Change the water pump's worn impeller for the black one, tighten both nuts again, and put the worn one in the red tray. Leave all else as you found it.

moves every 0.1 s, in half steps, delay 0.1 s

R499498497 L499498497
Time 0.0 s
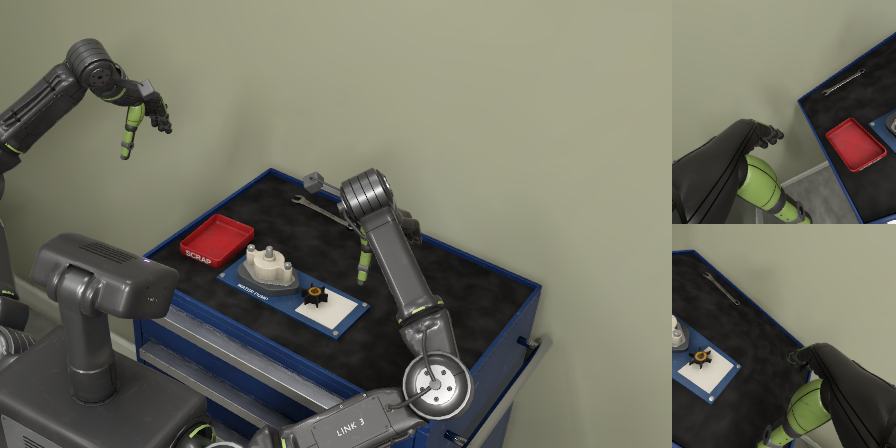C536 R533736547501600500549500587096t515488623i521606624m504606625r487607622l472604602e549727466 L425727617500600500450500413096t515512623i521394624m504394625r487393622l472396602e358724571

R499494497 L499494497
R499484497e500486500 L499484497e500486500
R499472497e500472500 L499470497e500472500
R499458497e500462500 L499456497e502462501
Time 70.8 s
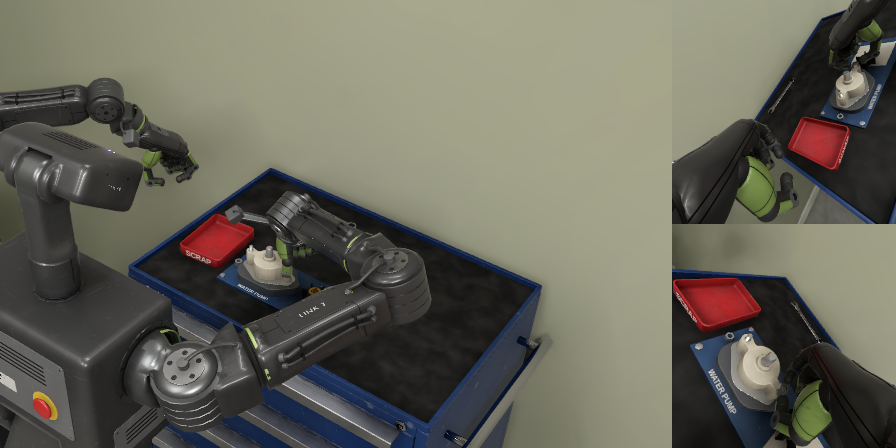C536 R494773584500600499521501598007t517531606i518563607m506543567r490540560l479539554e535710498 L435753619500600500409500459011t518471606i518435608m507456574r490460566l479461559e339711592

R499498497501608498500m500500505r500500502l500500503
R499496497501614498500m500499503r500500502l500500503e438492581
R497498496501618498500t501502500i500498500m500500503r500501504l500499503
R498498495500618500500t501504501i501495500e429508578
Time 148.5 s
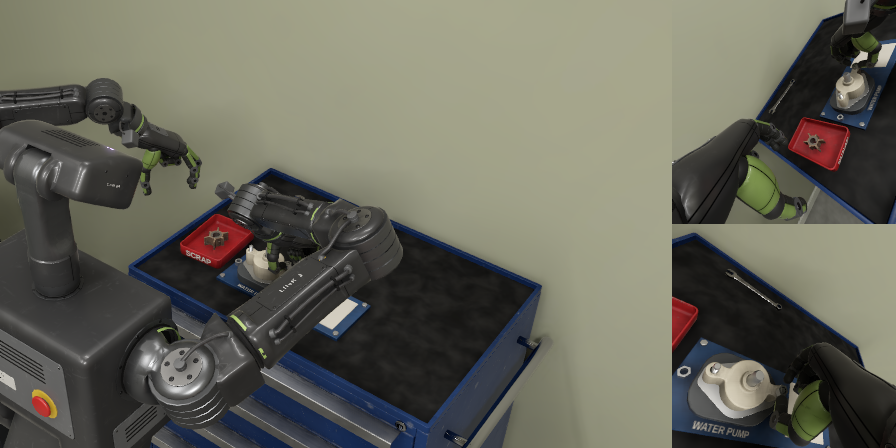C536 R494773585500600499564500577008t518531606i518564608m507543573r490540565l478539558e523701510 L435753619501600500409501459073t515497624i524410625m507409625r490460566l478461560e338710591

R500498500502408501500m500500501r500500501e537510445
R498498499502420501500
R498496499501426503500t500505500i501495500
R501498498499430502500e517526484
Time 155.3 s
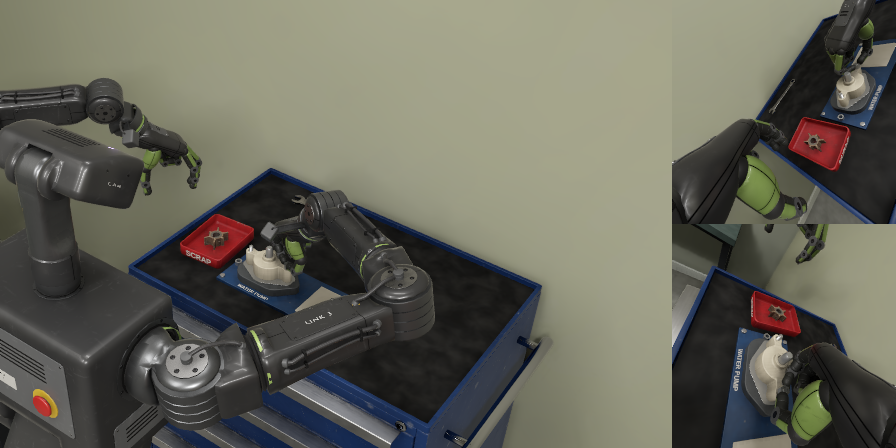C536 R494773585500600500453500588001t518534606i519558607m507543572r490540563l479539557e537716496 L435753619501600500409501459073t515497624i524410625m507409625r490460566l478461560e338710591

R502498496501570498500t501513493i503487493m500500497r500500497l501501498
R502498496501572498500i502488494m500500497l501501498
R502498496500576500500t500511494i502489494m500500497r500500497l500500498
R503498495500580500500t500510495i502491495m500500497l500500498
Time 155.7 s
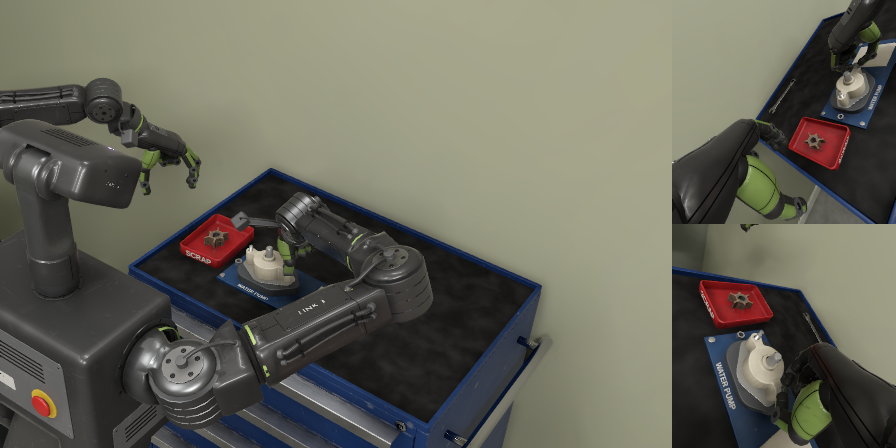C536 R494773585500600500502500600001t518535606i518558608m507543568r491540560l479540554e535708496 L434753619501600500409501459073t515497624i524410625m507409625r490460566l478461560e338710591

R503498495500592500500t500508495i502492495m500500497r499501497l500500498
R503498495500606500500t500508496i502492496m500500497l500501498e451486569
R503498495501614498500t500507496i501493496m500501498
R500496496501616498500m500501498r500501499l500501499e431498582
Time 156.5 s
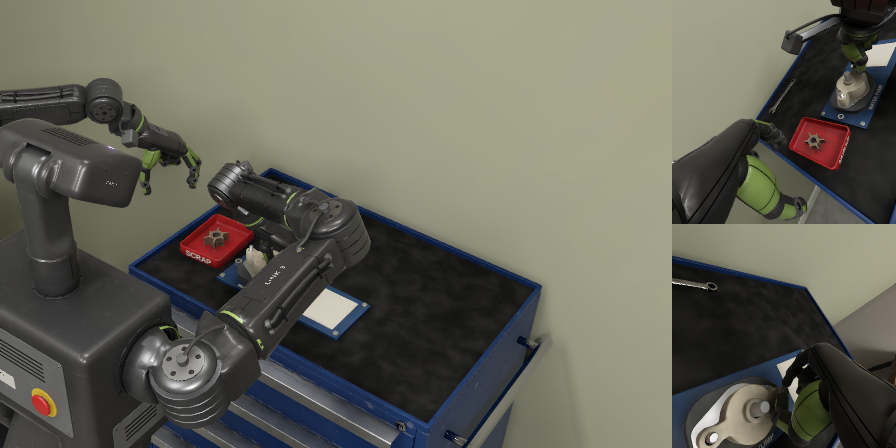C536 R494773585500600500600500497002t518534606i518558608m507545563r490542557l478541551e513707523 L435753619501600500409501459073t515497624i524410625m507409625r490460566l478461560e338709591

R501496494t501497501i500503500m500499501
Rt500496500i499504500
hold
Ri500503500m500500502r500500501l501500501
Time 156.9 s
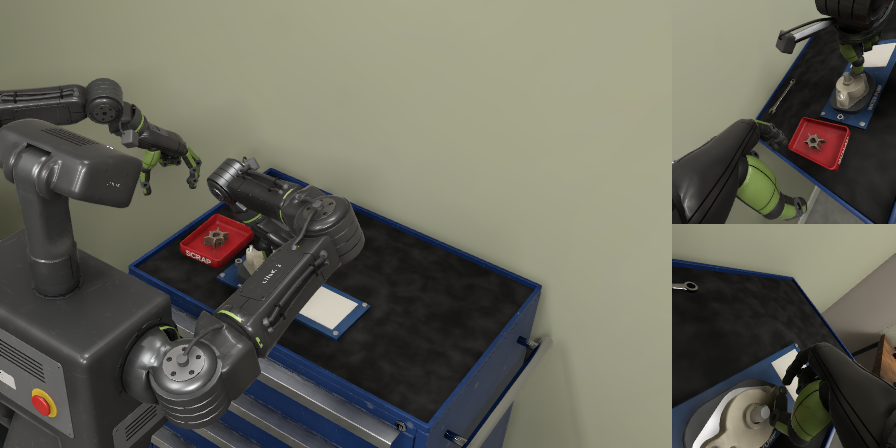C536 R494773584500600500600500490006t518531607i518561608m507544564r490541558l478540552e511707525 L435753619501600500409501459073t515497624i524410625m507409625r490460566l478461560e338709591

Rm500499506r500500504l501499502
Ri500501500m500499507r500499504l501499505
R501498498500486500500m499500506r500498503
R504500497499442502500m499501505r500499503l500499503
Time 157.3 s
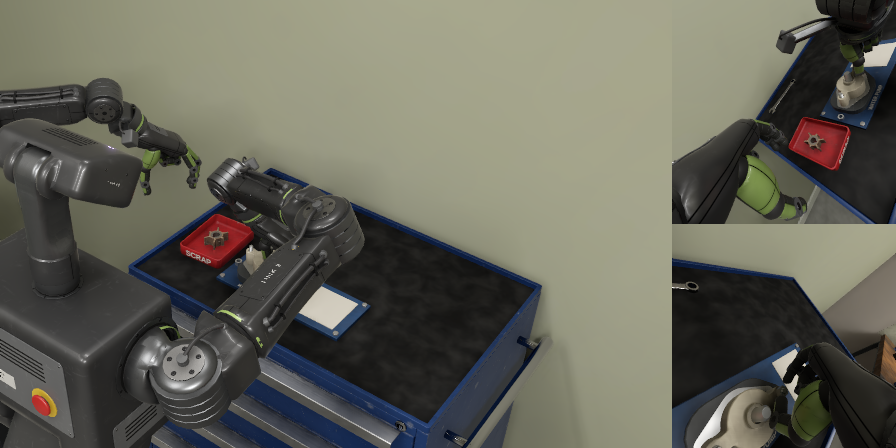C536 R494773584500600500600500492008t518530606i518563608m507543570r490540561l479539555e511707525 L434753619501600500409501459073t515497624i524410625m507409625r490460566l478461560e338709591

R504500497499404502500l500500502e554482447
R504498497502386501500r500500502l500500502
R502498496501384503500r500500502e565496426
R501498498499384502500m500500501l500500502
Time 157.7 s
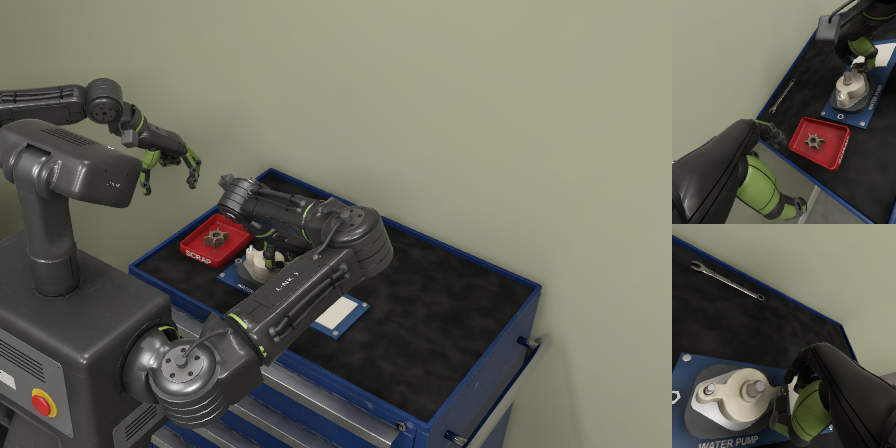C536 R494773585500600500580500560008t518530606i518563608m506544573r490539564l479539558e521705515 L435753619501600500409501459073t515497624i524410625m507409625r490460566l478461560e338709591

R500500500500390500500r500501501
R500500500502404501500r500501501e536506442
R500498500501416503500
R498496499501424503500t500505500i501495500
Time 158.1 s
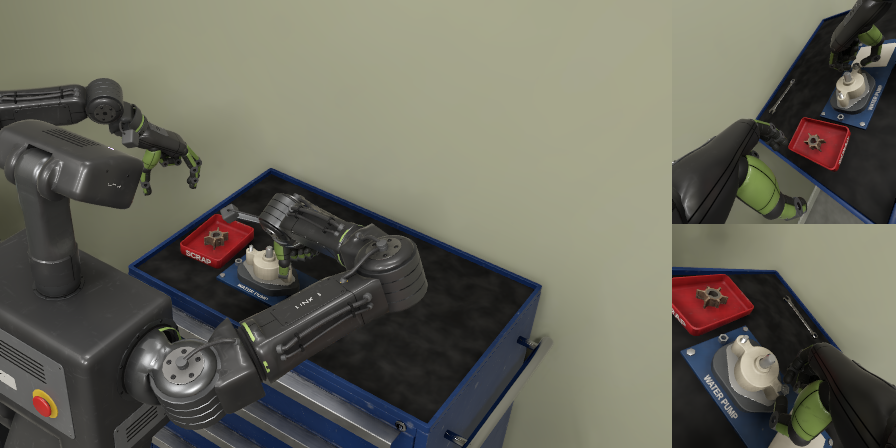C536 R494773585501600500515500599008t518530606i518563608m506543574r490540565l478539560e532706500 L435753619501600500409501459073t515497624i524410625m507409625r490460566l478461560e338710591

R498498499501428503500
R500498500499430502500i500495500
R500498500500434500500t500500499i500498499e510552503
R501498498502454501500t500507496i501492495m500500498r500500499l501500498
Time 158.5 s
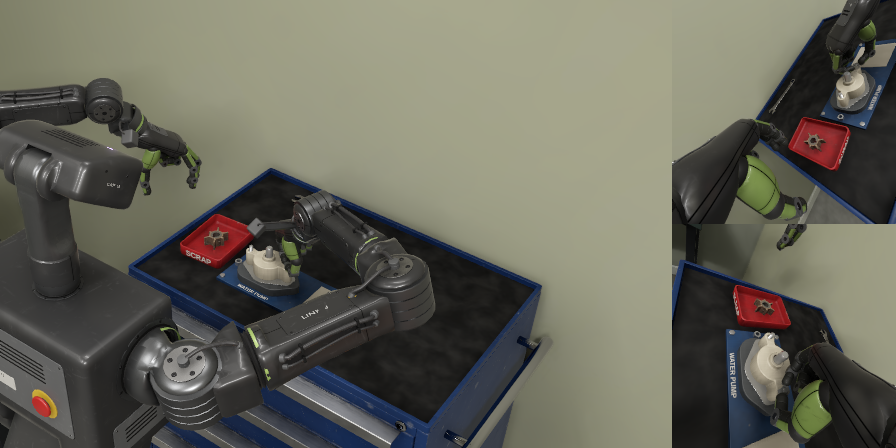C536 R494773585500600500462500593003t518533607i518559608m506544574r490540566l478539560e536711495 L435753619501600500409501459073t515497624i524410625m507409625r490460566l478461560e338710591

Rt501514492i503486491m500500497r500500497l501500497
R500498496500520500500t501515492i503486491m500500497
R502498496501552498500i503485492m500500497r500500497l501500497
R502498496501566498500t501513493i503486492m500500497r500500497
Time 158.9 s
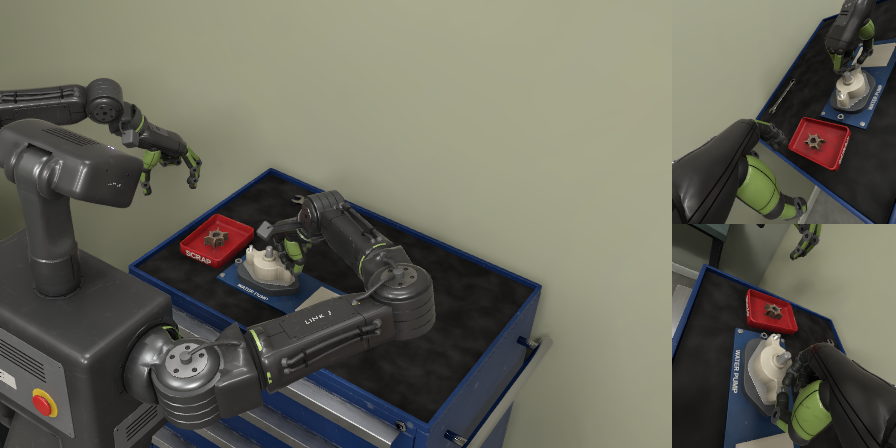C536 R494773585500600500461500592001t518535606i518559608m506544571r490540563l479539557e537715495 L435753619501600500409501459073t515497624i524410625m507409625r490460566l478461560e338709591

R502498496500570500500t501511494i503487493m500500497l501500497e484458514
R502500496500574500500t501510495i502489494m500500497r500500497
R502498496500578500500t501508495i502490494m500500497l500500498
R503498495500586500500t500507496i501492495m500500497r500501497l500500498e467480546
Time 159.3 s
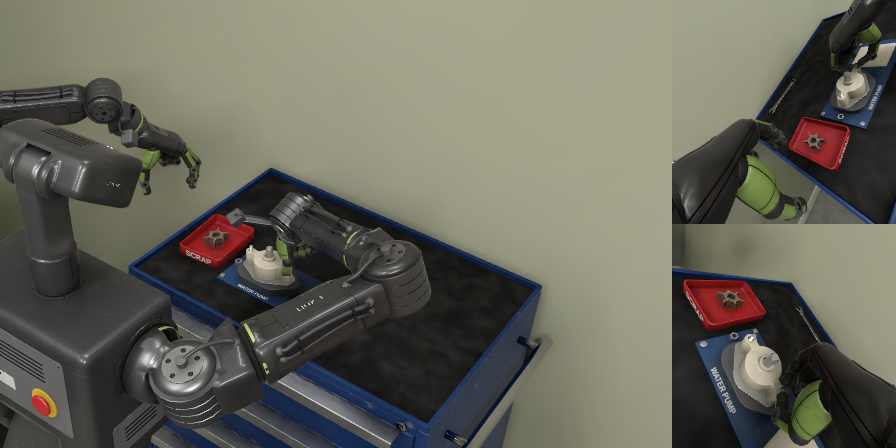C536 R494773585500600500513500599001t518534606i518558608m506544568r491540560l480539554e534707498 L434753619501600500409501459073t515497624i524410625m507409625r490460566l478461560e338709591

R503498495500600500500i502492496m500500497l500501498
R500498496501614498500t499506497i501493496m500500497
R500496496501618498500i501494497m500501498r499501499l500501499e430494583
R500496496501616498500t500505498r499501499l500501499
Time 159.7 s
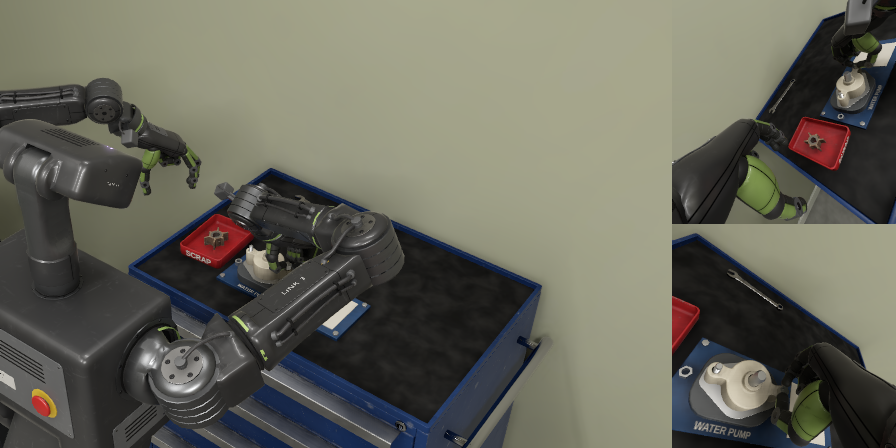C536 R494773585500600500579500561002t518534606i518558608m506544564r491541557l479540552e525704510 L434753619501600500409501459073t515497624i524410625m507409625r490460566l478461560e338710591

R500496496501616498500m500501499
R498496495500594500500t501503498i501497498e448520550
R500498496500546500500t500501500i500500499m500499500l500499500
R500498496500490500500t500498500i499502500r501499501
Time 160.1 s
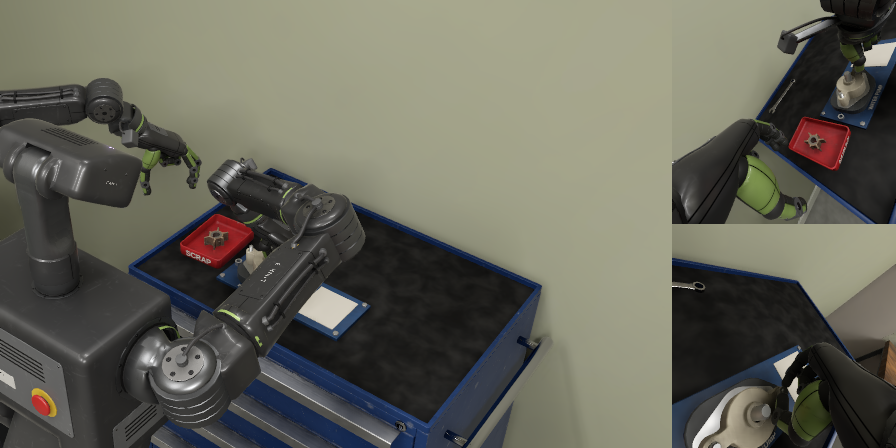C536 R494773585500600500600500491002t517534606i519558608m506545563r490541557l479541551e511706524 L435753619501600500409501459073t515497624i524410625m507409625r490460566l478461560e338709591

R502500496499432502500t500495501i499504500
R504500497499396502500e559482442
R504500497501386503500t500498500i499504500m500500502r500500501l501500501
R501498498501382503500i500502500m500500506r499500503e570500421
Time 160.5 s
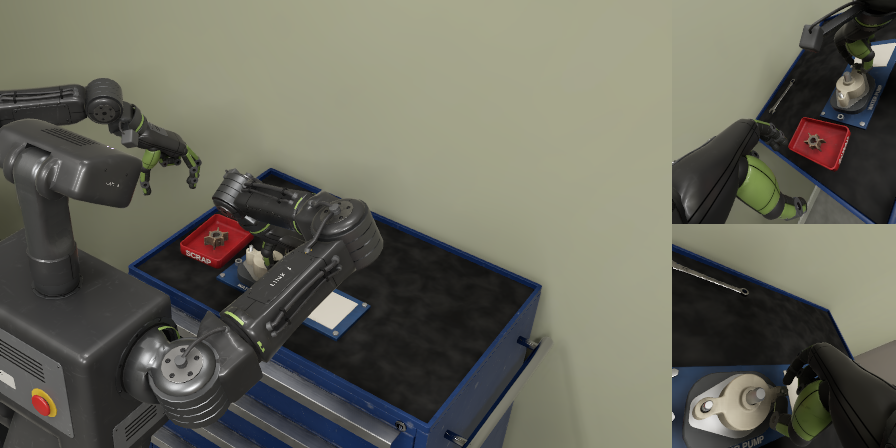C536 R494773585500600500590500544008t517530607i518561608m506544563r491540557l478540552e517704518 L435753619501600500409501459073t515497624i524410625m507409625r490460566l478461560e338709591

R500498500499384502500r499499504l500500504
R500498500502392501500m500500506r499500506l500499504e552514430
R500498500501406503500m500500506r500500505e535504444
R498498499501418503500
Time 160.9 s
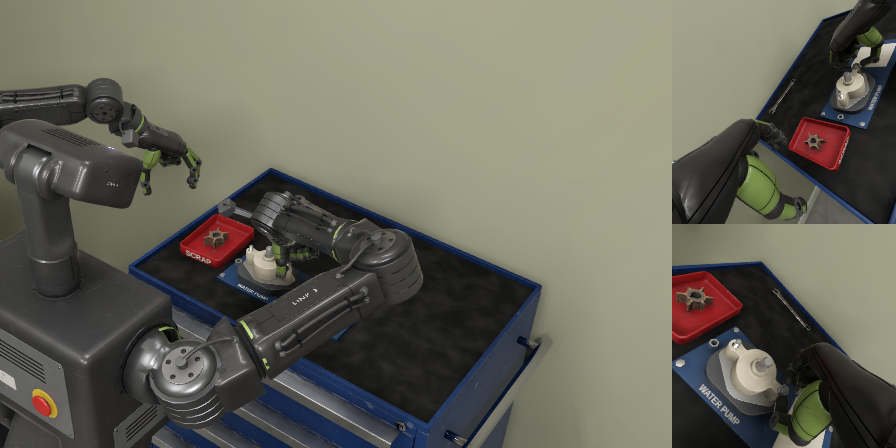C536 R494773585501600500528500596008t517530606i518563608m506543570r490540563l479539556e531705502 L435753619501600500409501459073t515497624i524410625m507409625r490460566l478461560e338709591

R500496500501422503500t500505500i500495500r500500503l500500504e518516473
R500498500501430503500
R500498500502432501500m500500501
R498498499502436501500t500500499i500498499e512562504
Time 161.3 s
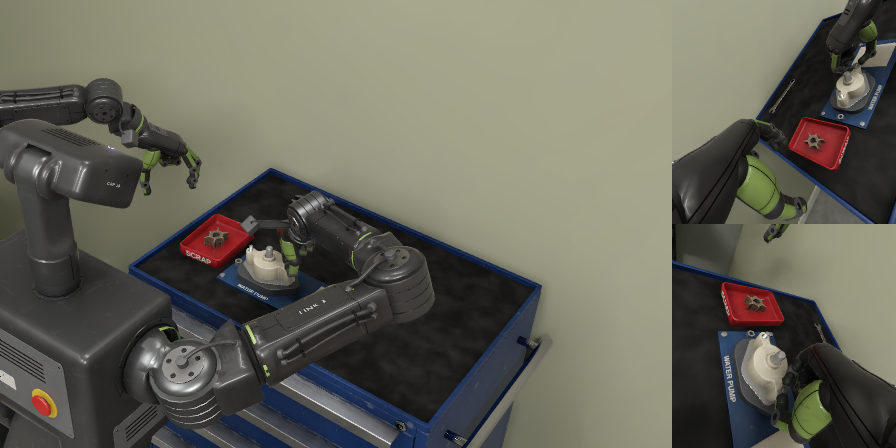C536 R494773585500600500472500596003t517533607i518560608m506543574r490540566l478539559e535708496 L434753619501600500409501459073t515497624i524410625m507409625r490460566l478461560e338709591

R499498497502458501500t501507496i502491495m500500498r500501498l501501498
R499500497500486500500t502514491i503486490m500500497r500500497
R502498496501522498500t502514492i503486491m500500497l501500497
R502498496501554498500t501514493i502486492m500500497r500500497l501500497
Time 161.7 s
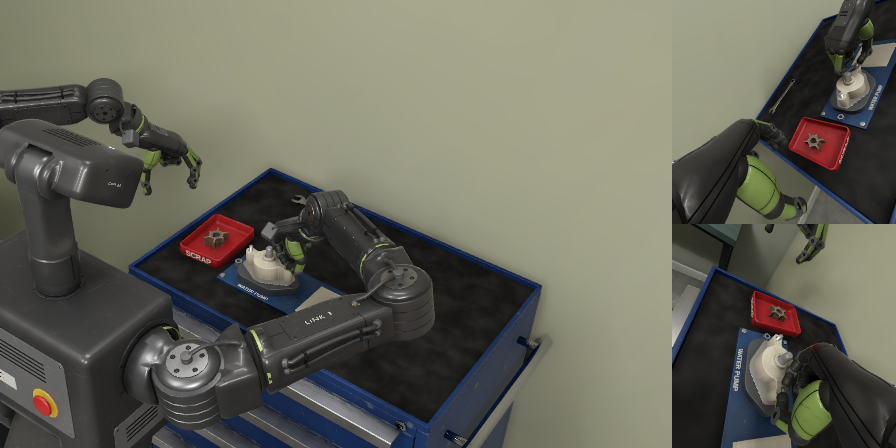C536 R494773585500600500452500588001t518534606i520558607m506543572r490540564l479540558e537716496 L435753619501600500409501459073t515497624i524410625m507409625r490460566l478461560e338709591

R500498496500568500500t501513494i501487493m500500497r500500497e487448504
R502498496500570500500t500511494i501488493m500500497r500500497l500500498
R500500496500574500500t501510495i500489494m500500497r500500497l500500498
R500500496500578500500t501508496i499491495m500500497l500500498
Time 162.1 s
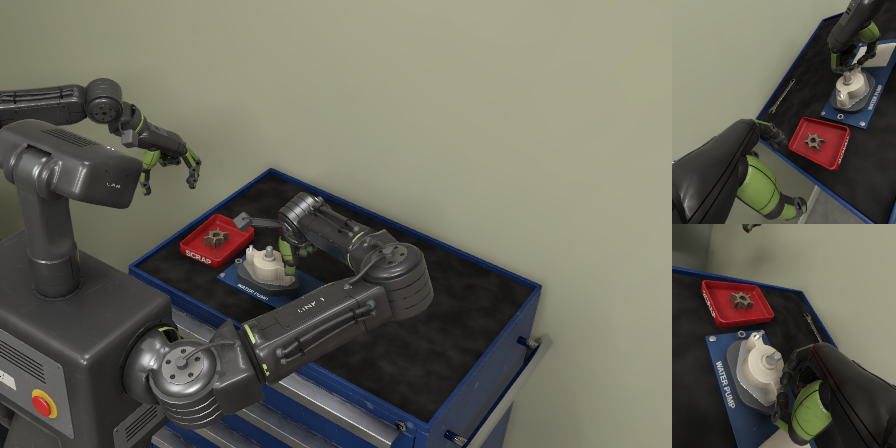C536 R494773585500600500500500600001t518535606i519558608m506543568r490540561l479540555e535707496 L434753619501600500409501459073t515497624i524410625m507409625r490460566l478461560e338710591

R503498495500588500500t501507496i502492495m500500497r500501497l500501498e466480548
R501498494500602500500t501506497i500493496m500500497l500501498
R500498496501614498500t501505497i500494496m500501498r500501498l500501498e437486580
R500498496501618498500t500505498i500495497m500501498r500501498
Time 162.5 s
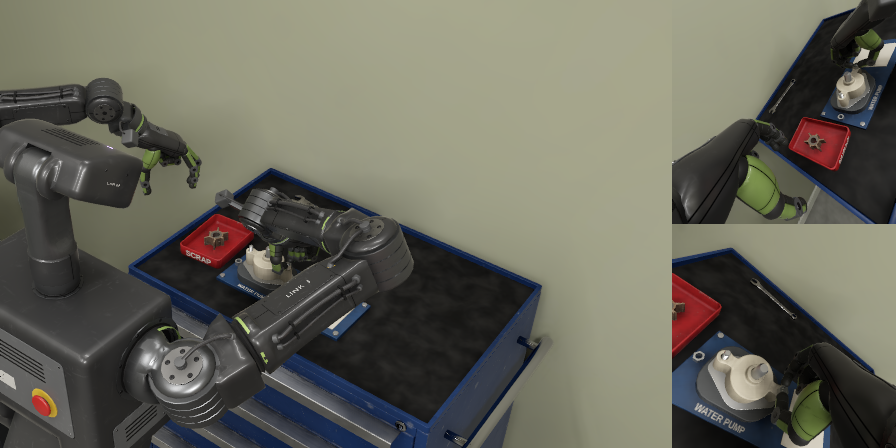C536 R494773585499600500565500576001t518534606i519558608m506543564r490541558l479541553e527703506 L435753619501600500409501459073t515497624i524410625m507409625r490460566l478461560e338709591

R500496496501618498500l500501499e429508578
R500496496500616500500t500504498m500501499r500501499l500501499
R500496496500590500500t500502499i500498499
R500498496500542500500t501500500i501500500m500500501r500500501l500499501
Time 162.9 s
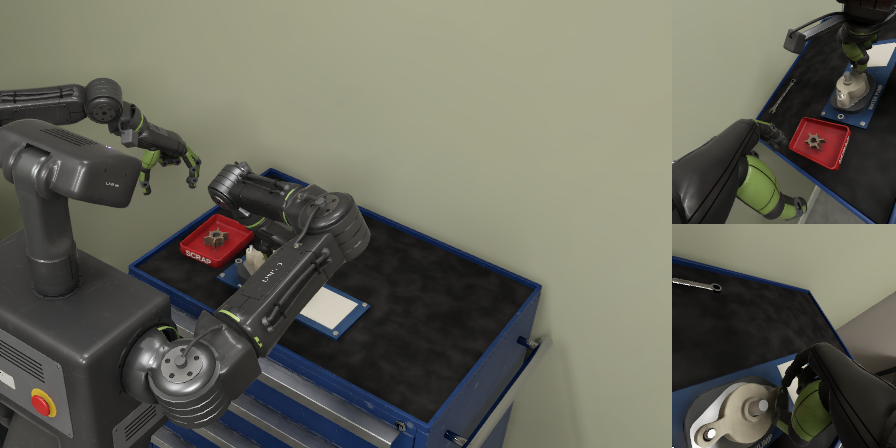C536 R494773585500600501600500500002t517534606i519558608m506545563r490542557l478542551e512704522 L434753619501600500409501459073t515497624i524410625m507409625r490460566l478461560e338709591

R500498496500484500500t501498500i500502500r500499501l500499501e503492495
R502498496499430502500t502496500i500504500
R504498497499398502500t500495501i499505500e555480445
R504500497499388502500t500498500i499504500m500499502r500500502l501500502
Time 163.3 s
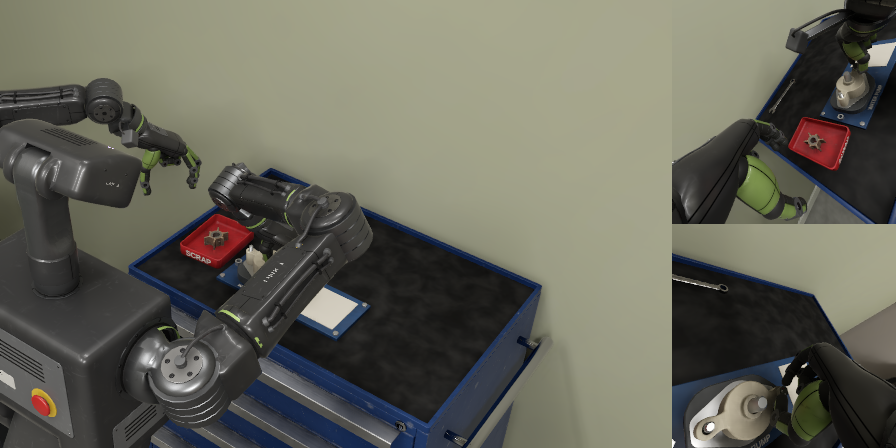C536 R494773585500600500597500525006t518531606i519560608m506545564r490541557l478541552e513703521 L434753619501600500409501459073t515497624i524410625m507409625r490460566l478461560e338709591

R501500498499390502500m500499505r500500504l500500502e564498427
R500500500501390503500m500500506r500499503l501499505
R499498502501394503500m500500506r500500502l500499503e554516431
R500498500502406501500m500500505r500500502l500500503e537510445
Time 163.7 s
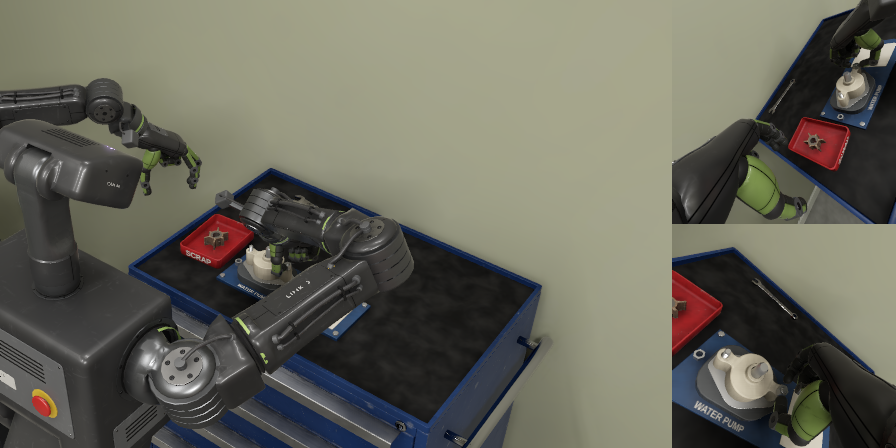C536 R494773585500600499547500588009t518530606i518563608m506544569r491540561l478540555e527703506 L435753619501600500409501459073t515497624i524410625m507409625r490460566l478461560e338710591

R498498499502414501500m500500504r500500502l500500502e525506459
R498498499501422503500
R500496500501430503500r500500502
R501498498501434503500l500500501
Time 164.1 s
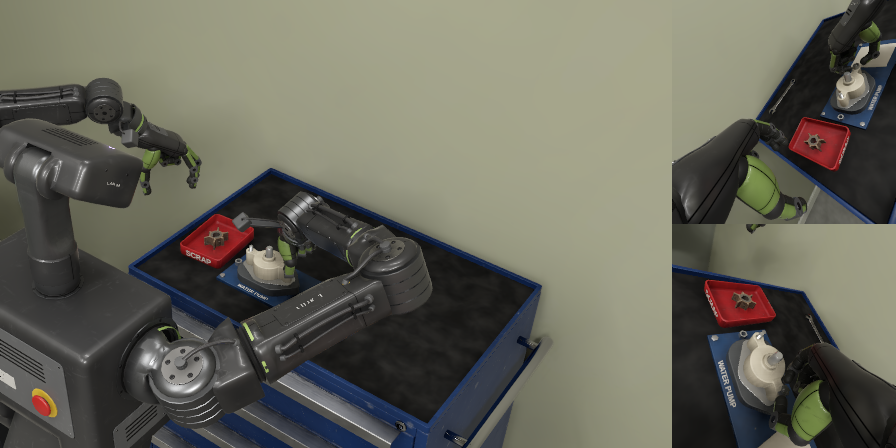C536 R494773585500600500486500599009t518530606i518564608m506544574r491540563l478540558e534705497 L434753619501600500409501459073t515497624i524410625m507409625r490460566l478461560e338709591

R501498498502446501500r500500502
R501498498502472501500r500500502
R499498497500492500500l501499501
hold
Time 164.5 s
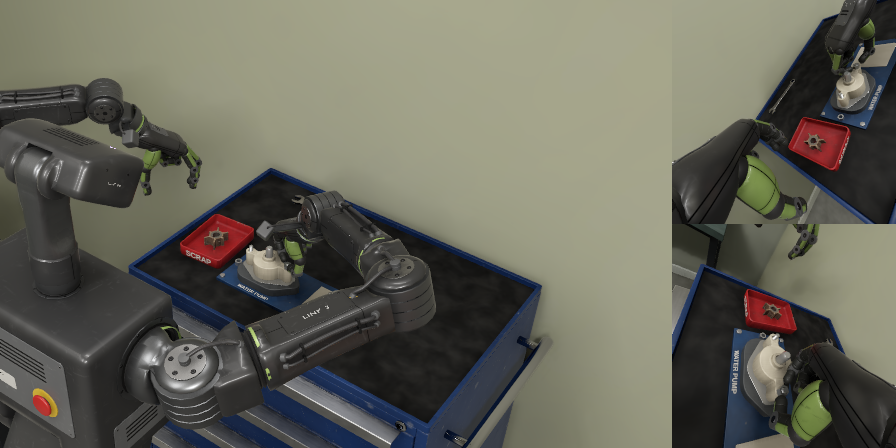C536 R494773585499600501456499590009t518530606i518564608m506544574r491540565l478540559e536711495 L435753619501600500409501459073t515497624i524410625m507409625r490460566l478461560e338709591

hold
R500500496500476500500t499505500i500495500
R500500496498456499500
R501500498500468500500i501495500
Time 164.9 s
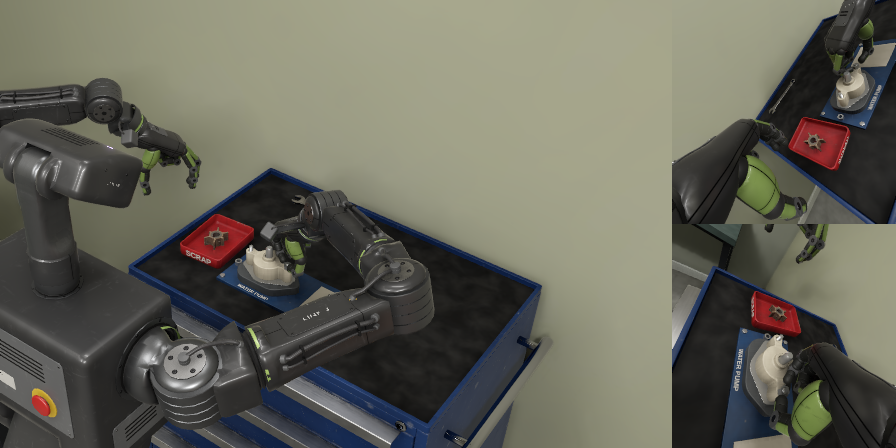C536 R494773585500600500446500584006t518532606i518562608m506544574r491540566l479539559e536713496 L434753619501600500409501459073t515497624i524410625m507409625r490460566l478461560e338709591

Rt500502500i500496500
Rt501501498i501496497
R500498496500506500500t501511493i502488492m500500498r499500498l500501498
R500500496500530500500t502519488i504481486m500500497r500500497l500500497
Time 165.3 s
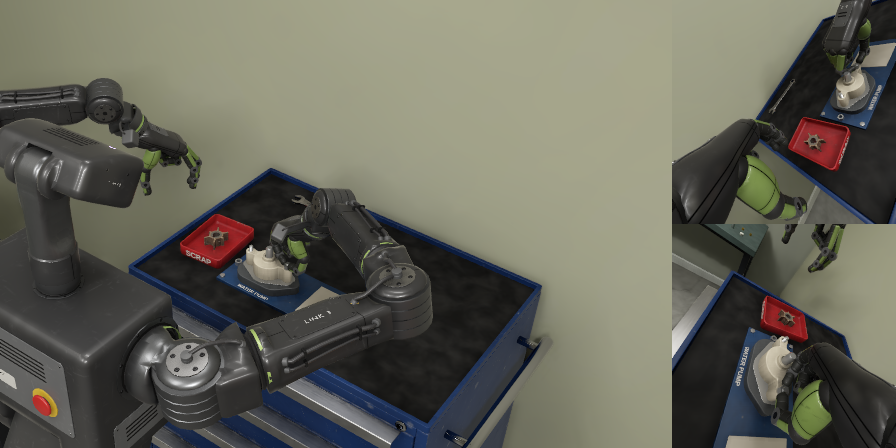C536 R494773585500600500439500579002t518534606i518559608m506544574r491540566l479539559e536716497 L435753619501600500409501459073t515497624i524410625m507409625r490460566l478461560e338709591

R503498495501556498500m500500497
R503498495501568498500t502517490i504482489m500500497r500500497l501500497
R503498495501568498500t502518490m500500497r500500497
R503498495500570500500t502517491m500500497l501501498
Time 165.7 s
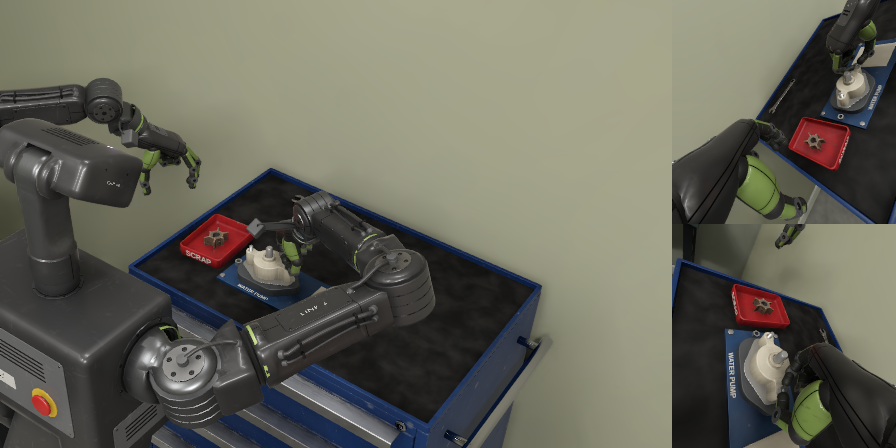C536 R494773585500600500475500597001t517535606i519559608m506544570r490540562l479539556e536709495 L434753619501600500409501459073t515497624i524410625m507409625r490460566l478461560e338709591

R503498495500568500500t502516491i503483489m500500497r500500497l500500498e480472521
R504498497501544498500t502514492i503483490m500500497l500500498
R504498497501516498500t502513493i503485491m500500497r500501497l500500498
Rt501509495i501489494m500500497l500501498
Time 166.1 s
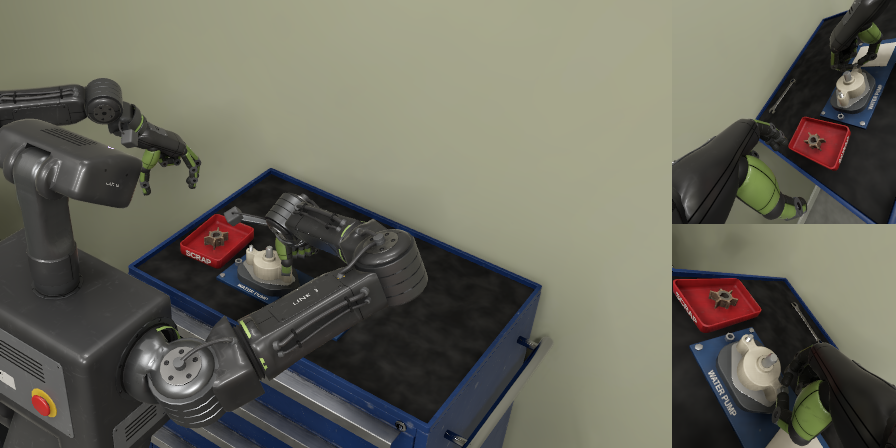C536 R494773585501600500513500599001t518535606i519558609m506544566r491540559l479540553e532703498 L434753619501600500409501459073t515497624i524410625m507409625r490460566l478461560e338709591

Ri501488493r499501498
R504498497500504500500t502511494i503488492m500501498r499501498
R503498495500526500500l500501499
R503498495500550500500i502489493r500501499
